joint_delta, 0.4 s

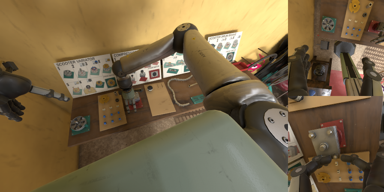R joints 93 18 -113 102 -71 -9 6, 498 -79 129, 12 -6 -99, -97 21 -13, 19, tips 0 -19 129, 23 101 130, 0 17 131, -23 99 132. L joints 152 45 -131 126 -73 38 -109, 415 251 421, 0 0 -100, 0 -100 0, 126, tips 0 76 145, 23 -74 147, 0 -74 147, -23 -74 147. Torso joints 864. Base. Head -23 57. Camera 120 -26 737, 50 -21 -84, -39 -92 0

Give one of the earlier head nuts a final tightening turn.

R531529512540488517458501t500500500i500502498m500500500r500503497 L500500500500500500501500 B500500500
